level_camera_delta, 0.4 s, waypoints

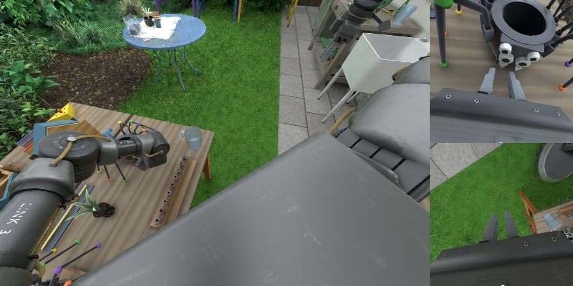R 428 291 586, -12 99 6, -45 0 -89, 16. L -379 673 330, -64 70 31, 43 0 90, 28. Base. Camera 717, 0 84 54, 100 0 0

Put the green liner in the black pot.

R500500500 L504414513500500500500 B500500500
